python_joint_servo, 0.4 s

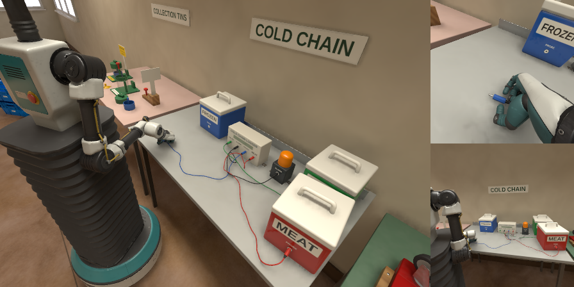R joints -22 4 112 4 -48 33, 351 -227 -4, 16 34 -93, 91 -41 0, 15, tips 17 26 106, 17 68 108, 6 43 74, -10 40 66, -21 39 59. Torso joints 447. Base. Camera -539 -836 771, 76 25 -60, 33 -94 4
arm.servo_j([-0.377, 0.074, 1.950, 0.076, -0.833, 0.582])
arm.gripper.move(0.015)
arm.move_thumb(0.017, 0.026, 0.106)
arm.move_index(0.017, 0.068, 0.108)
arm.move_middle(0.006, 0.043, 0.074)
arm.move_ring(-0.010, 0.040, 0.066)
arm.move_little(-0.021, 0.039, 0.059)
torso.move(0.447)
base.move(0.000, 0.000, 0.000)

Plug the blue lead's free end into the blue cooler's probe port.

arm.servo_j([-0.378, 0.067, 1.948, 0.071, -0.830, 0.578])
arm.gripper.move(0.007)
arm.move_thumb(0.017, 0.031, 0.106)
arm.move_index(0.018, 0.061, 0.108)
